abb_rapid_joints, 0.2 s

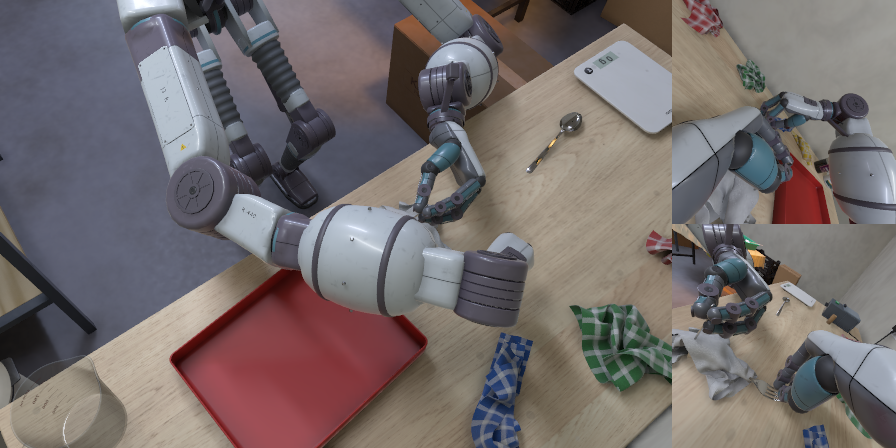R joints 115 19 -60 57 101 -93 -61, 885 -33 900, -6 -2 -100, -16 99 -1, 0, tips 19 53 151, 33 64 155, 5 64 155. L joints 72 32 -38 125 27 -51 125, 745 -52 969, 26 -96 -7, -93 -27 25, 0, tips 21 -47 152, 30 -63 154, 5 -63 154. Torso joints 279. Base. Camera 1069 -467 1790, -41 29 -87, 58 82 0
T_ROB_R: MoveAbsJ [115.3,18.9,-59.9,56.7,100.9,-92.6,-60.5], vmax, fine, tool0;
T_ROB_R: g_MoveTo 0.0;
T_ROB_R: Set_thumb [19.3,52.9,151.2];
T_ROB_R: Set_index [32.6,63.6,155.1];
T_ROB_R: Set_middle [5.2,64.1,155.0];
T_ROB_L: MoveAbsJ [71.8,31.9,-37.7,124.9,27.2,-50.7,124.5], vmax, fine, tool0;
T_ROB_L: g_MoveTo 0.0;
T_ROB_L: Set_thumb [21.1,-47.0,152.0];
T_ROB_L: Set_index [29.9,-62.6,153.7];
T_ROB_L: Set_middle [4.8,-62.8,153.6];
Set_torso [279.1];
Set_base [0.0,0.0,0.0];

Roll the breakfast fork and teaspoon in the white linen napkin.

T_ROB_R: MoveAbsJ [113.6,21.1,-59.4,62.0,100.1,-89.7,-57.9], vmax, fine, tool0;
T_ROB_R: Set_thumb [20.0,55.1,151.1];
T_ROB_R: Set_index [32.1,61.6,154.3];
T_ROB_R: Set_middle [4.9,63.4,154.9];
T_ROB_L: MoveAbsJ [71.8,31.9,-37.7,124.8,27.1,-50.7,124.5], vmax, fine, tool0;
T_ROB_L: Set_thumb [24.4,-76.1,139.1];
T_ROB_L: Set_index [28.6,-42.5,143.7];
T_ROB_L: Set_middle [6.5,-52.1,147.8];
